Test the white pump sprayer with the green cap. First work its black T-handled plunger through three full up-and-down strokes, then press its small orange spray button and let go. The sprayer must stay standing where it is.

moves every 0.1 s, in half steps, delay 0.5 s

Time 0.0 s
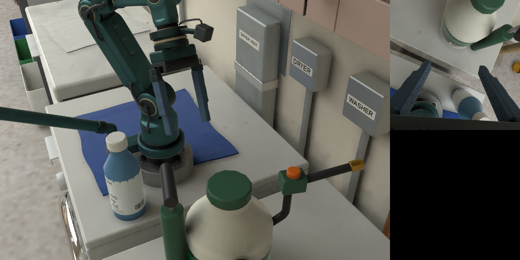C536 R491614406516589458430481432080

hold
R497496490498506498500
R493488477494514497500
R488478455487528492500
R483466434480540487472
R476456412473550481500
R470448397469558476500
R470448397466558472500
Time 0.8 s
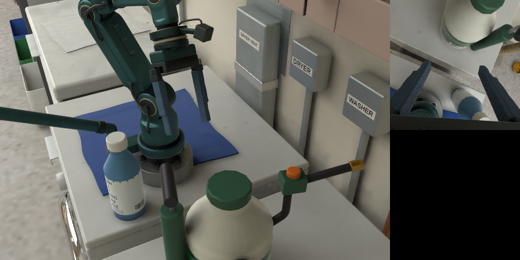C536 R491614406516589458429481432080

R471450405468552472500
R478460424473542477500
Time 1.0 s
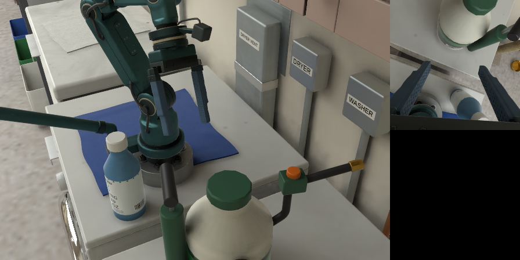C536 R490612403515588455425480437080

R482468444480530483500
R489480463487518490500
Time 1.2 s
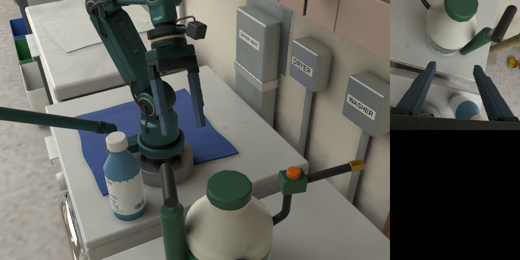C536 R488609397513584448417480448052

hold
hold
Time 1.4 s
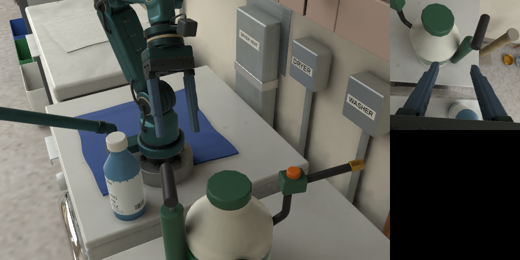C536 R486605388509578439408483464052

hold
hold
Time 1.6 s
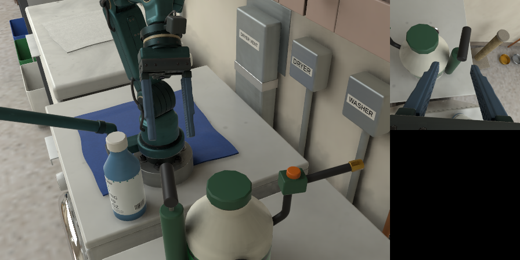C536 R484602382506573432403487477052

R503522475
R503548449
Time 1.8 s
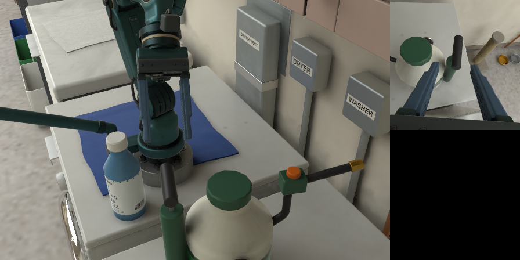C536 R483600378504570428402490484052

R504574423
R504582413
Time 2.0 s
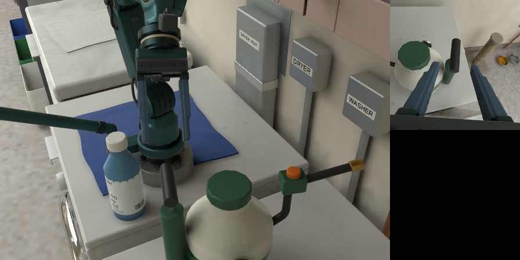C536 R483599377504569427401491486052

R504574423
R502556443
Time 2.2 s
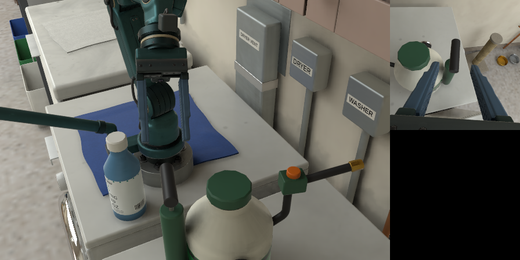C536 R483599377504568427401490486052

R501534466498500498500
hold
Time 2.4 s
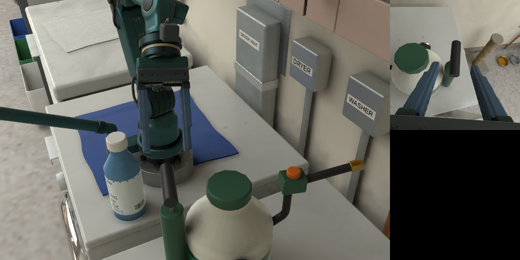C536 R483603373504569427402490486052

hold
R500500498500500500460
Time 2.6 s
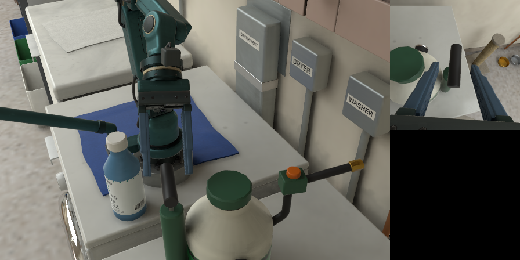C536 R483610366504569427402490486052

R500500500500500500460
R500500500500500500466
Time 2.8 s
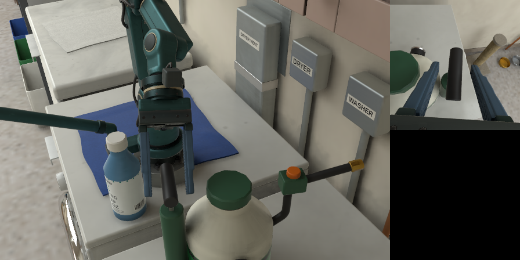C536 R483614361504569427401490486052

hold
hold
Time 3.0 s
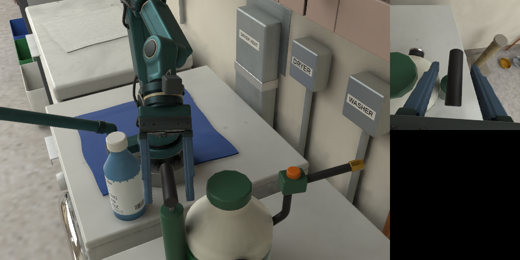C536 R484615360504568427401491486052

hold
R500464500
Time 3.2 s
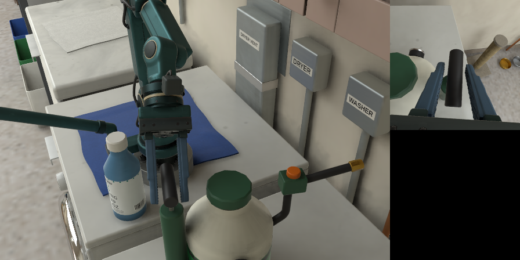C536 R484616360504568427401491486022

R500428500
R500392500
R500374500
R500368500
R500370500
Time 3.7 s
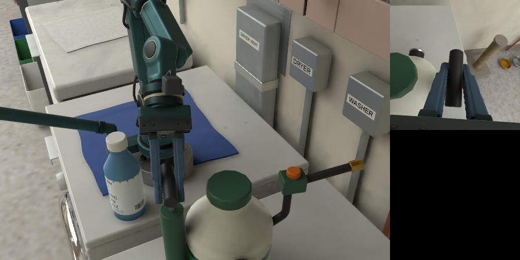C536 R484616360504568427401491486021

R500400500
hold
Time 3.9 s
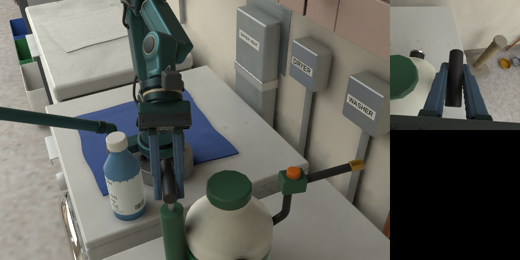C536 R483612360504568427401491486021

R502502500
R502554500
